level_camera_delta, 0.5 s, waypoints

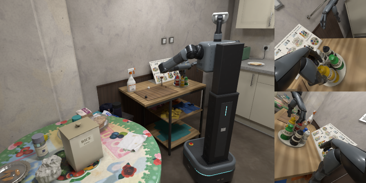R 689 627 2228, -29 96 1, -96 -29 6, 96, tips 17 -13 122, 29 106 123, 6 107 125, -18 107 121. L 503 629 1995, -1 100 2, 1 2 -100, 46, tips 16 -16 124, 26 -78 125, 6 -77 125, -13 -40 66. Base. Camera 762, -2 37 93, 100 5 0

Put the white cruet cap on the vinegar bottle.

R500500501500500500499t500500501i500500500m500500500r500500500 L480461498499500499501t500501500i500500500m500500500r500500500 B500500500
